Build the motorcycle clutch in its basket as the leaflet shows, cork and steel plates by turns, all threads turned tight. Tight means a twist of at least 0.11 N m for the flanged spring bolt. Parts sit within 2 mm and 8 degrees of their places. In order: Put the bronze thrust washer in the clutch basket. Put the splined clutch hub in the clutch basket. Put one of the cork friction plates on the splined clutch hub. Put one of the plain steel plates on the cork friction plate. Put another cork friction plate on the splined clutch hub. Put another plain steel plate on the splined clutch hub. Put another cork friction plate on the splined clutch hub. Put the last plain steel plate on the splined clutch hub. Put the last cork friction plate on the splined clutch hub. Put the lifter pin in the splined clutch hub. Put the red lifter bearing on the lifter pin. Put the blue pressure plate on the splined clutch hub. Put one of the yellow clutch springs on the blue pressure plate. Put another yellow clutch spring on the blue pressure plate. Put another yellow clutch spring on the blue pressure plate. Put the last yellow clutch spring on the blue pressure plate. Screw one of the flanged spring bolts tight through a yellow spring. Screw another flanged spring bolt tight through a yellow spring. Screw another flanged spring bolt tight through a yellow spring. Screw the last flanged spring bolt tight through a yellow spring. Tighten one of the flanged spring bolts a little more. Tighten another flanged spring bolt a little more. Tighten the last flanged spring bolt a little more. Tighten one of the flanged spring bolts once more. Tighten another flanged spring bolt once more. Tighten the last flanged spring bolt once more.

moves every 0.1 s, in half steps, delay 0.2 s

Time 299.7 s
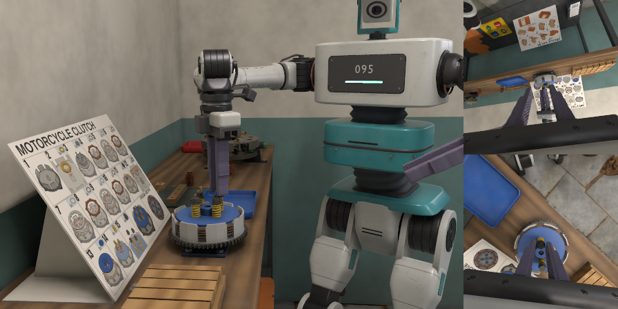C511 R493564475500600500553500415024e488506550 L582548447417550526470500405040e686556469

hold
R500502500500500500500
hold
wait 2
R500502500500548500500
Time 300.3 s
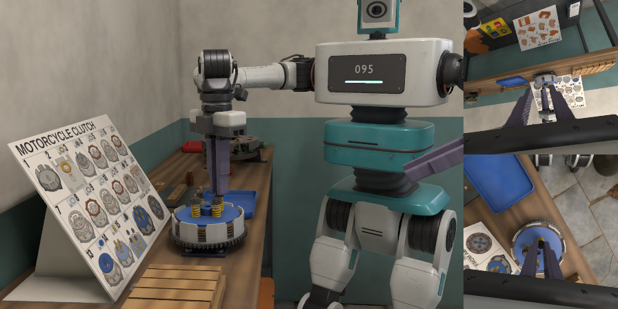C511 R493564475500600500568500427013e488506550 L582548447417550526470500405040e686556469

R500502500500598500500
R500502500500612500500
R500502500500612500500
R500502500500612500500
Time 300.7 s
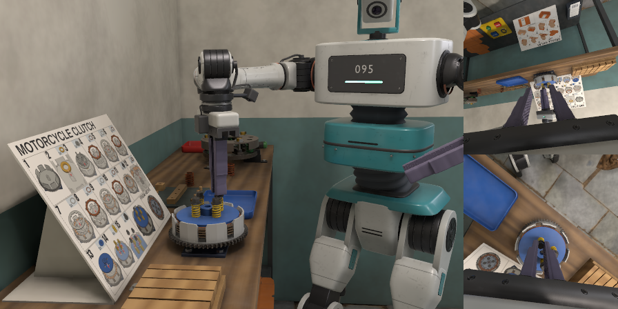C511 R493564475500600500537500407013e488506550 L582548447417550526470500405040e686556469

R500502500500614500500
R500502500500614500500
R500502500500612500500
R500502500500612500500
